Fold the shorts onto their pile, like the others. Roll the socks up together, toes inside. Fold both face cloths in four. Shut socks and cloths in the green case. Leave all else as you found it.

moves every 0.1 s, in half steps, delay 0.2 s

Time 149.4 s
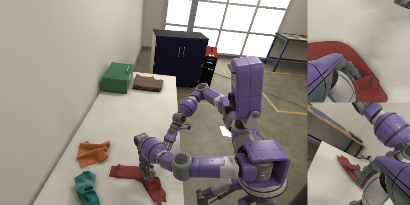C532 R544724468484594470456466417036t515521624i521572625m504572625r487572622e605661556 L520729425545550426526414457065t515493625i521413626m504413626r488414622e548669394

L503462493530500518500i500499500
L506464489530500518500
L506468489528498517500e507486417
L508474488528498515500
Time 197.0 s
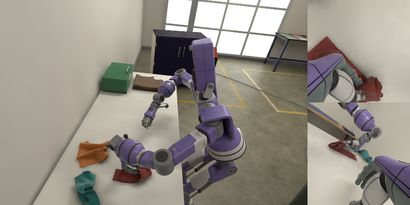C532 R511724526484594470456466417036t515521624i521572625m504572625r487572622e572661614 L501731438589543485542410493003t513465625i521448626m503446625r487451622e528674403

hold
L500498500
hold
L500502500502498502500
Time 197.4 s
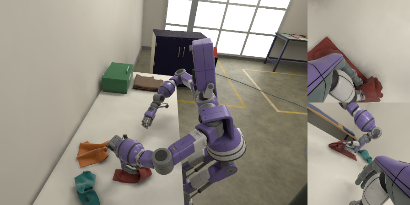C532 R511724526484594470456466417036t515521624i521572625m504572625r487572622e573661614 L500732438589542486542409494003t513465625i521448626m503446625r487451622e528673403

L500504500
L500508498501496504500
L500510498500494508500
L499510496500494508500
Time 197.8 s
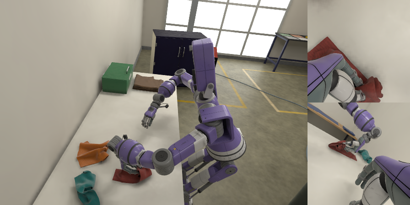C532 R511724526484594470456466417036t515521624i521572625m504572625r487572622e572661614 L500732438589543487543410493003t513465625i521448626m503446625r487451622e528673403

L500508498502496508500
L500506498501496506500
L500506500501498504500
hold
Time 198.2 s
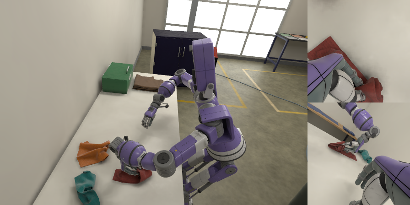C532 R511724526484594470456466417036t515521624i521572625m504572625r487572622e573661614 L500734438587549490548413495003t513465625i521448626m503446625r487451622e530674401

hold
hold
L500498498500500502500t506462481i498522489
L498498498501500504500t505475490i499511495m501502498r500495500
L496496499501500506500t503497498i500492500m501492500r500487500
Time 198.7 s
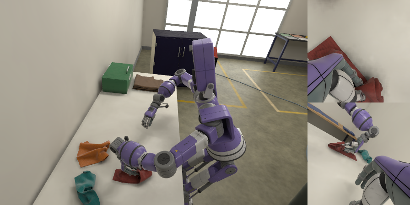C532 R511724526484594470456466417036t515521624i521572625m504572625r487572622e573661614 L500735438586550491549413495003t513465625i521448626m503446625r487451622e531674400

L496496501499500506500t502509499i500485500m501487500r500484500
L496496501499500506500t502512500i500485499m500488500r501490499
L496498501501500506500t501512500i500489498m500492500r501492499
L496498501t500504500i500496499m500498500
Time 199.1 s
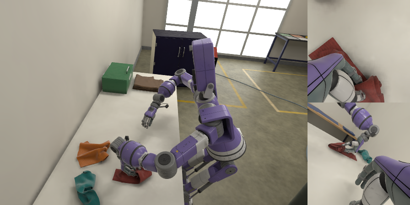C532 R511724526484594470456466417036t515521624i521572625m504572625r487572622e572661614 L499734438584553491553415495012t515466624i521440626m504438625r487439622e531673398

L498498500500500502500i500500501
Li500502501
hold
hold
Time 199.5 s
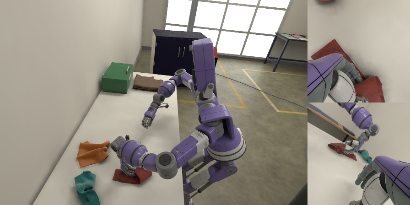C532 R511724526484594470456466417036t515521624i521572625m504572625r487572622e573661614 L498734438583555491555417494030t515476624i521430625m504431625r488432621e532673398

L488492501500500508500t500503500i500496499m500497500r500496500
L476484501501500516500t500509501i500491500m500491501r500490500
L472472502503500526500t500514500i500486500m500486500r500487500
L476466501505498532500t500516500i500484500m500483500r500485500
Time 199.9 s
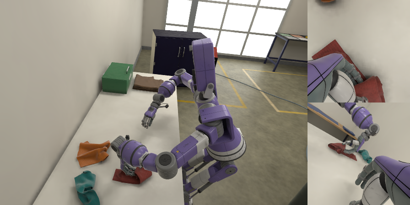C532 R511724526484594470456466417036t515521624i521572625m504572625r487572622e573661614 L498733438582557491557418494030t515476624i521431625m504431625r488431621e532672398

L488462501503498534500t500517500i500483500m500483500r500483500
L500460498503498532500t500517500i500483500m500484500r500483500
L506460499503500532500
L508460500503500532500
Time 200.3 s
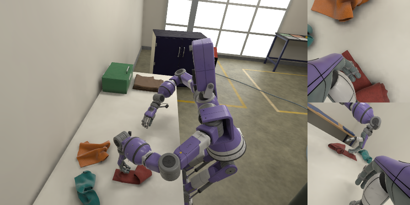C532 R511724526484594470456466417036t515521624i521572625m504572625r487572622e573661614 L492727438568573493573432493068t515494625i521411626m504411625r488412622e535669392

L510464500505498534500
L512468499505498534500m500499500
L516478497503498534500
L516486499503500532500
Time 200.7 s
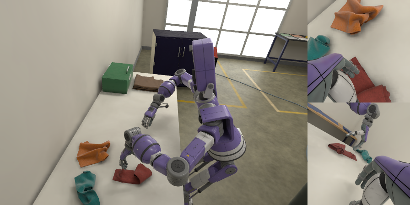C532 R511724526484594470456466417036t515521624i521572625m504572625r487572622e573661614 L493720438548588495587452492090t515506624i521400625m504401625r488401622e543665384

L520492498505500532500
L526494499503500532500
L534494497503500534500
L536496498503500532500
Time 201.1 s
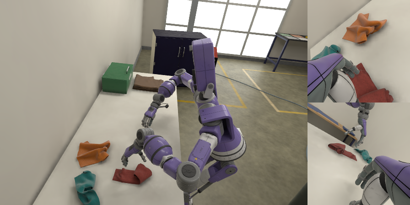C532 R511724526484594470456466417036t515521624i521572625m504572625r487572622e573661614 L495717438526597498596474492091t515506624i521400625m504401625r488401622e553663377

L538498498504500530500
L535500499503500526500
L526500499502500518500
L514500499502500510500
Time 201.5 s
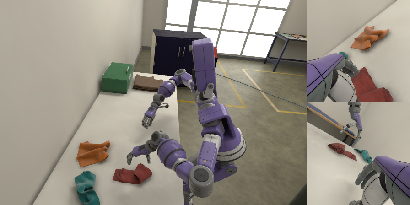C532 R511724526484594470456466417036t515521624i521572625m504572625r487572622e573661614 L502716438502600499600498492091t515506624i521400625m504401625r488401622e565661371

L506502499
L502502500500500502500
hold
hold
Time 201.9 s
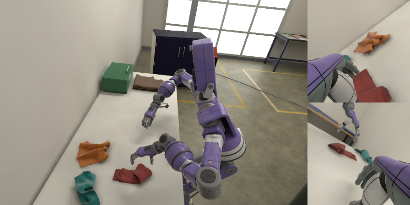C532 R511724526484594470456466417036t515521624i521572625m504572625r487572622e573661614 L505716438493600501599507492091t515506624i521400625m504401625r488401622e570659369

L502506498500502500500t500497500i500503500m500503500r500503500
L505512495500506502500t500492500i500508500m500508500r500508500
L510518492500508502500i500506500m500502500r500505500
L512522491501510504500t500490501i500505501m500502500r500505500
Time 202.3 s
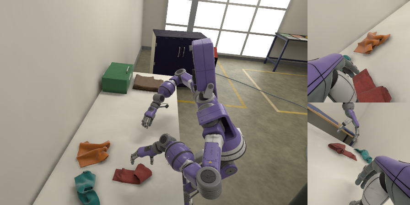C532 R511724526484594470456466417036t515521624i521572625m504572625r487572622e573661614 L505716438492600501599508491089t515505624i521401626m504401625r488401622e570659369

L513524493501510506500t500499500i500501500m500502500r500502500
L513526493501510506500t500497500i500503500m500505500r500505500
L509528496501510504500m500505500
L505528497501510504500i500503500m500505500
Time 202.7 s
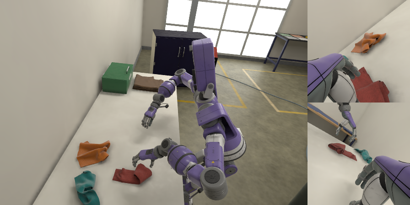C532 R511724526484594470456466417036t515521624i521572625m504572625r487572622e573661614 L507720436489599502598511485073t515495625i521409626m504406625r488408622e575658368

L503528497t500492500i500504500m500503500
L502528498t501477498i499512500m500506499
L500528500500502500500t500500499i500500499m500501500
L500530500t499509499m500499500
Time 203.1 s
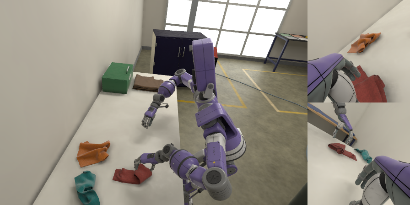C532 R511724526484594470456466417036t515521624i521572625m504572625r487572622e573661614 L509726435487599503597514479065t515493625i521412626m504412625r488412622e577658367

L502530500t499513500
L502530500i500498500
L500524500
L500522500
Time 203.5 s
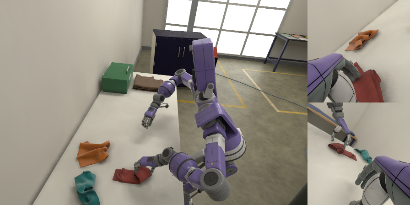C532 R511724526484594470456466417036t515521624i521572625m504572625r487572622e573661614 L509732435487599503597514478064t515492624i521413625m504413625r488412622e576660368

L500516500
L500512500
hold
L500504500
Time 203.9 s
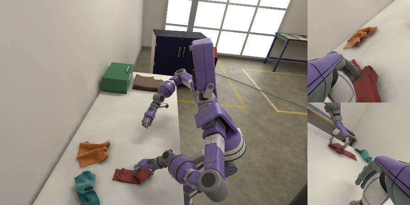C532 R511724526484594470456466417036t515521624i521572625m504572625r487572622e573661614 L509737435487599503597514478066t515494624i521412625m504413625r488412622e575662368

hold
hold
hold
hold
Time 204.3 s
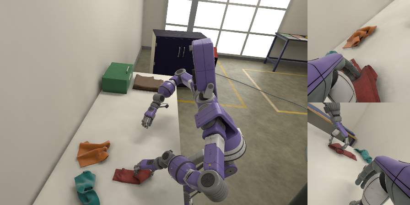C532 R511724526484594470456466417036t515521624i521572625m504572625r487572622e573661614 L509738435487599503597514478066t515494624i521412625m504413625r488412622e575663368

hold
L500502500
L500504500
L500506500
L498506500
hold
L500504500
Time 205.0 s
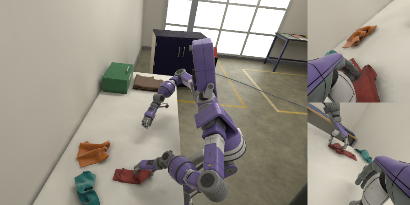C532 R511724526484594470456466417036t515521624i521572625m504572625r487572622e573661614 L509738435487599503597514478066t515494624i521412625m504413625r488412622e574663368

L500504500
L500504500i500501500
hold
L500504500i500501501
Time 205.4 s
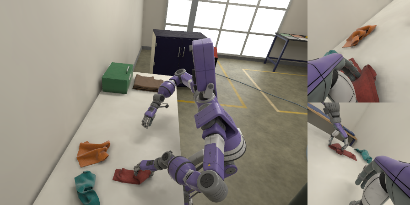C532 R511724526484594470456466417036t515521624i521572625m504572625r487572622e572661614 L509739435487599503597514478066t515494624i521412625m504413625r488412622e574664369

hold
L500502500
hold
Lm499500501
Lt500498501i500499500m500501501r500501500
L498502500t500494500i500503499m500505500r500505500
L496504501i500502499
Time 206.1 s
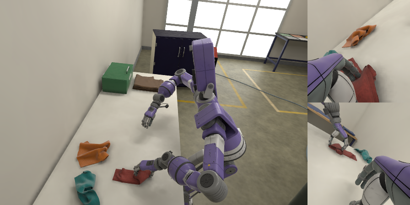C532 R511724526484594470456466417036t515521624i521572625m504572625r487572622e572661614 L509739435486599503596514478066t515494624i521413626m504412625r488412622e574664369

L494504501i500504500m500505500r500505500
L494502501t500496500i500506500m500505500r500505500
L494502501t500496500m500505500r500505500
L494504499t500496500i500505500m500505500r500505500
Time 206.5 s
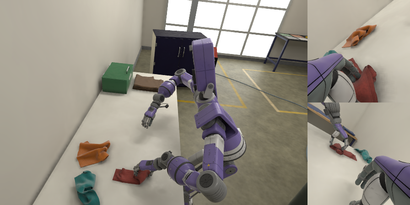C532 R511724526484594470456466417036t515521624i521572625m504572625r487572622e572661614 L508740436486599503596514478057t515488624i521416625m504417625r488417622e574664369

L494504499t500496500i500505500m500505500r500505500
L496502501t500496500i500505500m500505500r500505500
L496504501t500496500i500505500m500505500r500505500
L494504501t500496500i500505500m500505500r500505500
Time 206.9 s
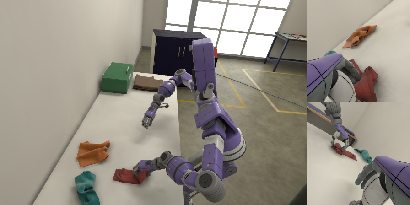C532 R511724526484594470456466417036t515521624i521572625m504572625r487572622e573661614 L507740436486599503596514478048t515484624i521422625m504422625r488423622e573665369

L494504501t500496500i500505500m500505500r500505500
L496504501t500496500i500505500m500505500r500505500
L496504501t500496500i500505500m500504500r500505500
L496504499t500495500i500505500m500504500r500506500
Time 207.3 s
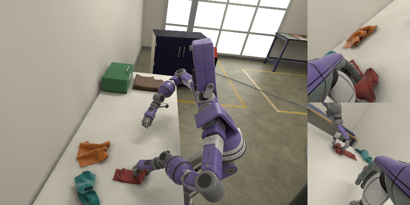C532 R511724526484594470456466417036t515521624i521572625m504572625r487572622e572661614 L505739436486599503596514478040t515481624i521427625m504427625r488428622e572665369

L496504499t500495500i500505500m500504500r500506500
L494504501t500495500i500506500m500504501r500506500
L494504501t500495500i500506500m500504501r500506499
L496506501t500494500i500506500m500504501r500507499
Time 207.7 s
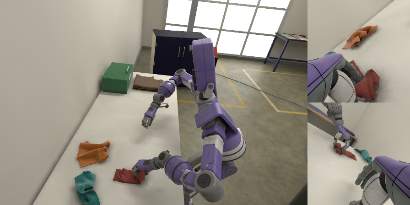C532 R511724526484594470456466417036t515521624i521572625m504572625r487572622e572661614 L504739436486599503596514478031t515477625i521432626m504432625r487434622e572666370

L496506499t500494500i500507500m500505500r500506499
L496504499t500493499i500508499m500506499r500506500
L496504501t499497499i500509499m500506500r500506500
L494506501m500505500r500506500
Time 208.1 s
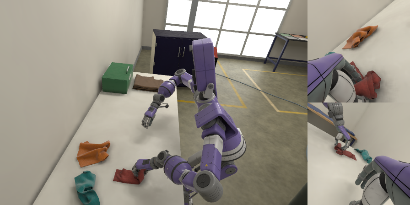C532 R511724526484594470456466417036t515521624i521572625m504572625r487572622e572661614 L503739437486599503596514478024t516475625i521437626m504437625r487440622e571666370

L494504501i499503499m500505500r501507499
L496504499m500506500r501507499
Lt500495499i500501499m500506500r500507499
L498506500m500506499r500507499
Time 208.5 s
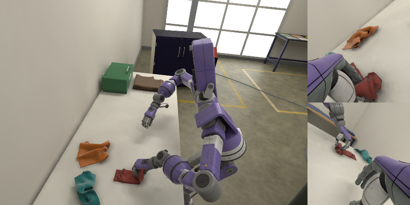C532 R511724526484594470456466417036t515521624i521572625m504572625r487572622e572661614 L502739437486599503596514478022t515478625i521441626m504441626r487446622e570667370

Lt500485497i500507498m501504498r500501499
Lt502471492i499514495m501506496
L502504498t503460485i499520492m501510495
Lt503461484i499520491m501511495
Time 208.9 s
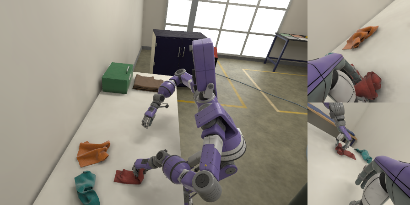C532 R511724526484594470456466417036t515521624i521572625m504572625r487572622e572661614 L502739437486599503596514478018t516476625i521442625m504444626r487448622e570667370

Lt503463484i497520491r501503499
Lt503463484m500513494r502508497
Lt503462483i491516493m500514494
Lt503461483i491516493
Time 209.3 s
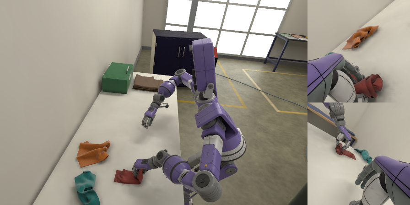C532 R511724526484594470456466417036t515521624i521572625m504572625r487572622e573661614 L502739437487599503596514478012t516472624i528447624m505444626r487446623e570667370

Li493519491
Li498523490m500514494
Lt503462483
L500506500
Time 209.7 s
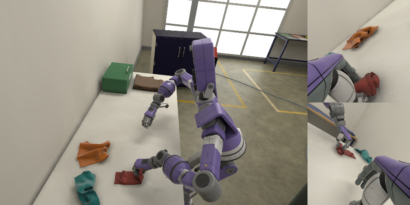C532 R511724526484594470456466417036t515521624i521572625m504572625r487572622e573661614 L502739437487599503596514478011t517470624i522444626m505445626r488449622e570667370

L498500498499498496500t503460482i496522489m500514493
L498492498498498490500i496523489
L496482499496496482500
L492472500495496477500m501515493
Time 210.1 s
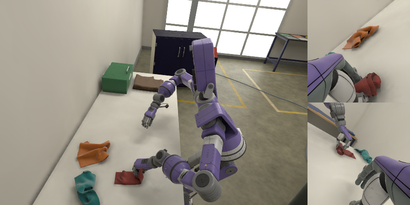C532 R511724526484594470456466417036t515521624i521572625m504572625r487572622e573661614 L502738437490599502597511478010t517471624i522445626m504446626r488449622e569666370

L491470498494496473500
L489472498494498471500
L490476500494498471500
L490480500494496471500
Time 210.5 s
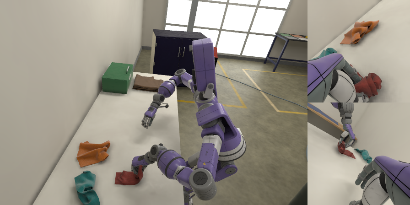C532 R511724526484594470456466417036t515521624i521572625m504572625r487572622e573661614 L501733436505600499598495481010t517472625i522447626m509447626r488450622e566665371

L490484500494496473500
L489486498496496472500
L487488499496496472500
L485488499494496473500
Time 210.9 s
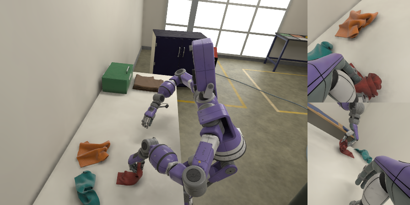C532 R511724526484594470456466417036t515521624i521572625m504572625r487572622e573661614 L500729436526597496595474483010t517472625i522447625m509448626r488450621e558666374

L485490499494496473500
L485492499496496472500t503458482
L485496499496496470500e457498530
L484498499494498473500i497522490
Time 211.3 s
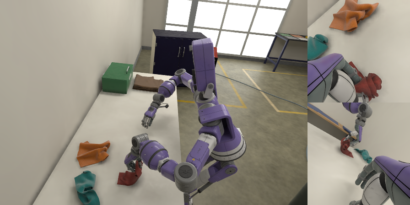C532 R511724526484594470456466417036t515521624i521572625m504572625r487572622e573661614 L498727436545589494588455487009t517472625i522447625m509448626r488451621e550667379

L483500497494496473500t503458481
L483502497496496472500m496514493
L481502498496494472500t503457481i497523489
L481506498496494472500
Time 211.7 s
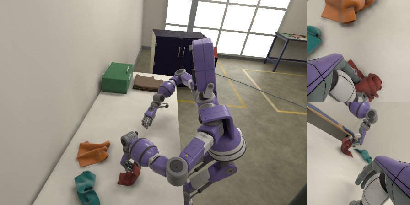C532 R511724526484594470456466417036t515521624i521572625m504572625r487572622e572661614 L495726435562578493577437491009t517472625i521448626m509448626r488451621e541667386

L479508496496496472500
L477508497496496472500t503456480
L477508497499494474500
L475512497499494474500
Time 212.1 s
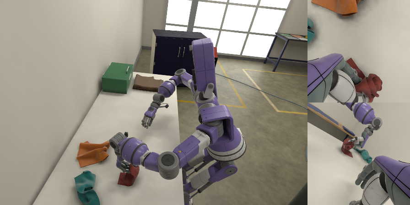C532 R511724526484594470456466417036t515521624i521572625m504572625r487572622e572661614 L491726435577563494563423495009t517472626i522449626m509449626r488451621e533669394

L477516497497494474500
L477520499497496478500
L481520498499496484500
L487516499499498488500
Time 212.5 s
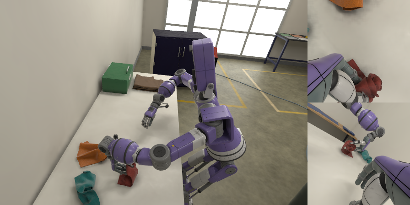C532 R511724526484594470456466417036t515521624i521572625m504572625r487572622e572661614 L487728434588547497547412499008t518472626i522448626m509449626r488451621e525670407

L494510499
Li497523489m496514493
L498500498498500500500
hold
